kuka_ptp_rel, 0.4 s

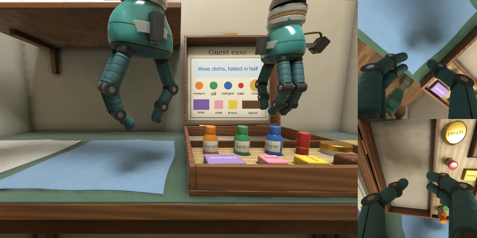R joints 105 72 -50 115 -88 103 67, 499 -200 111, 16 -1 -99, -99 0 -16, 32, tips 0 -25 146, 12 24 147, -12 24 147. L joints 127 52 -71 122 -83 97 47, 414 58 97, 16 8 -98, 62 -78 3, 34, tips 0 26 146, 12 -25 147, -12 -25 147. Torso joints 336. Base. Head 0 7. Camera 182 0 118, 99 0 -12, 0 -100 0

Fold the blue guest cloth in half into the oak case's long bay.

R: PTP_REL {A1 5.51, A2 -9.99, A3 -6.08, A4 -0.53, A5 -2.04, A6 -0.55, A7 9.71}
R: GRIP(31.2)
L: PTP_REL {A1 -4.53, A2 10.77, A3 0.58, A4 1.16, A5 -0.26, A6 -2.71, A7 3.64}
L: GRIP(33.5)
